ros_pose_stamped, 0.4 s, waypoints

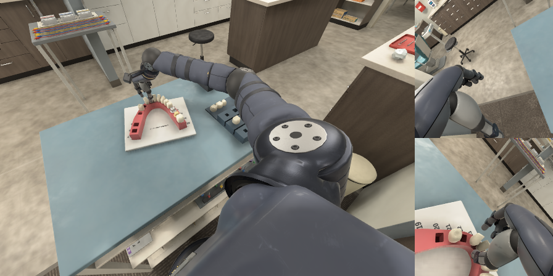R 688 -364 86, 0 0 -100, 100 2 0, 26, tips 15 18 124, 16 75 126, 6 43 74, -10 40 66, -22 39 59. L 460 240 310, 0 0 -100, -100 0 0, 96, tips 15 12 123, 21 -106 124, 4 -106 125, -13 -107 122, -28 -104 102. Base. Head -52 52. Camera 97 -59 563, 38 -48 -79, -78 -62 0
right_pose: {position: {x: 0.6885, y: -0.3645, z: 0.0863}, orientation: {x: 0.699, y: 0.716, z: 0.001, w: 0.000}}
right_gripper: {position: 0.0260}
right_thumb: {thumb_x: 0.0147, thumb_y: 0.0182, thumb_z: 0.1244}
right_index: {index_x: 0.0155, index_y: 0.0751, index_z: 0.1259}
right_middle: {middle_x: 0.0065, middle_y: 0.0432, middle_z: 0.0743}
right_ring: {ring_x: -0.0098, ring_y: 0.0400, ring_z: 0.0658}
right_little: {little_x: -0.0216, little_y: 0.0395, little_z: 0.0595}
left_pose: {position: {x: 0.4602, y: 0.2398, z: 0.3104}, orientation: {x: 0.707, y: -0.707, z: 0.000, w: 0.000}}
left_gripper: {position: 0.0960}
left_thumb: {thumb_x: 0.0151, thumb_y: 0.0120, thumb_z: 0.1231}
left_index: {index_x: 0.0211, index_y: -0.1057, index_z: 0.1242}
left_middle: {middle_x: 0.0040, middle_y: -0.1062, middle_z: 0.1253}
left_ring: {ring_x: -0.0125, ring_y: -0.1069, ring_z: 0.1215}
left_little: {little_x: -0.0281, little_y: -0.1044, little_z: 0.1022}
base: {forward: 0.0000, left: 0.0000, turn_left: 0.000}
head: {pan: -0.901, tilt: 0.906}

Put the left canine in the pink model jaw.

right_pose: {position: {x: 0.6491, y: -0.3925, z: 0.1203}, orientation: {x: 0.709, y: 0.706, z: 0.001, w: -0.001}}
right_gripper: {position: 0.0262}
right_thumb: {thumb_x: 0.0145, thumb_y: 0.0183, thumb_z: 0.1244}
right_index: {index_x: 0.0160, index_y: 0.0755, index_z: 0.1259}
right_middle: {middle_x: 0.0065, middle_y: 0.0435, middle_z: 0.0739}
right_little: {little_x: -0.0214, little_y: 0.0394, little_z: 0.0589}
left_pose: {position: {x: 0.4601, y: 0.2397, z: 0.3105}, orientation: {x: 0.707, y: -0.707, z: 0.000, w: 0.000}}
base: {forward: 0.0001, left: 0.0000, turn_left: 0.000}
